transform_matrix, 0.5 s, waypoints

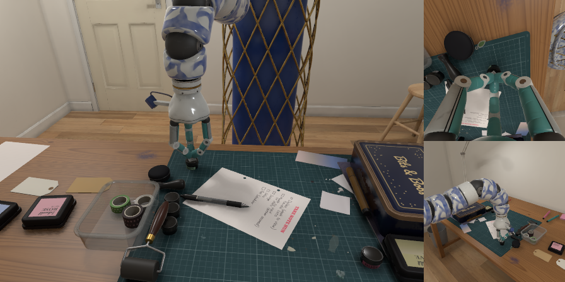R 732 -212 44, 0 0 -100, -72 69 0, 0, tips 0 -8 144, 6 3 144, -6 3 143. Camera 1294 -92 393, -87 -11 -49, -11 99 -3
matrix: -0.691 -0.723 -0.004 0.732 -0.723 0.691 -0.004 -0.212 0.006 0.000 -1.000 0.044; gripper: 0.000; thumb: 0.000 -0.008 0.144; index: 0.006 0.003 0.144; middle: -0.006 0.003 0.143

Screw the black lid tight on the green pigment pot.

matrix: -0.793 -0.609 -0.006 0.730 -0.609 0.793 -0.003 -0.212 0.006 0.001 -1.000 0.035; gripper: 0.007; thumb: 0.000 -0.012 0.147; index: 0.009 0.005 0.147; middle: -0.010 0.006 0.147
